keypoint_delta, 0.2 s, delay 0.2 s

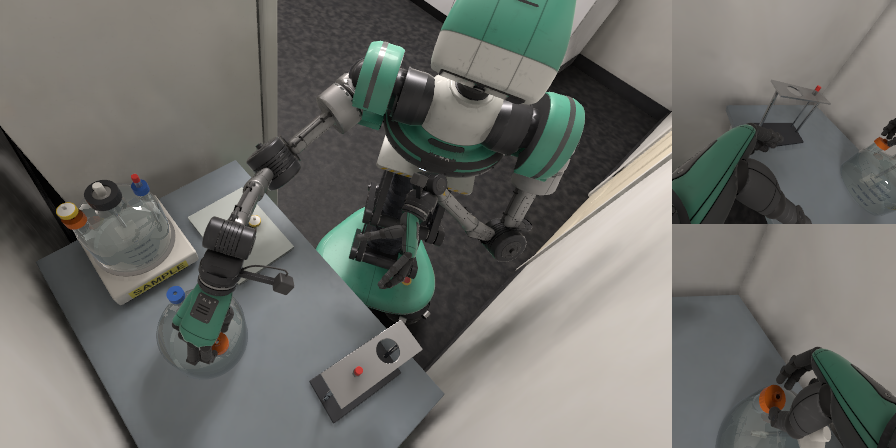R -122 700 169, -1 100 0, -40 0 -92, 31, tips 15 24 124, 24 71 125, 6 70 125, -10 40 66, -21 39 59. L 181 742 364, -82 48 -32, -40 -9 91, 96, tips 15 12 123, 21 -106 124, 4 -106 125, -13 -107 122, -28 -104 102. Base. Camera 893, 11 85 52, 99 -13 0

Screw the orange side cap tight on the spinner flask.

R499500500478500497519501505t500505500i500496500m500495501l500501500 L500500500 B500500500
